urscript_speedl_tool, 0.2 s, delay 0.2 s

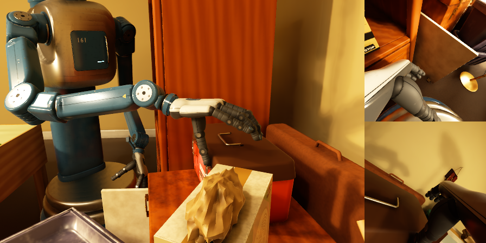R 127 279 698, 49 83 -27, 80 -55 -24, 136, tips 21 -16 175, 30 149 177, 6 149 178, -18 150 173, -40 147 146. L -323 717 1256, -64 66 -38, -74 -42 53, 136, tips 22 15 175, 30 -149 177, 6 -149 178, -18 -150 173, -40 -147 146. Camera 1071, -1 28 96, 100 3 0

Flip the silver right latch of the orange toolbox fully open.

speedl(in_tool([-0.007, -0.023, 0.001, 0.00, 0.00, 0.00]), a=5) # right
rq_move(0) # right
set_thumb([0.002, 0.005, 0.000]) # right
set_index([0.000, 0.000, 0.000]) # right
set_middle([0.000, 0.000, 0.000]) # right
set_ring([0.000, 0.000, 0.000]) # right
set_little([0.000, 0.000, 0.000]) # right
speedl(in_tool([0.000, 0.000, 0.000, 0.00, 0.00, 0.00]), a=5) # left
rq_move(0) # left
set_thumb([0.000, 0.000, 0.000]) # left
set_index([0.000, 0.000, 0.000]) # left
set_middle([0.000, 0.000, 0.000]) # left
set_ring([0.000, 0.000, 0.000]) # left
set_little([0.000, 0.000, 0.000]) # left
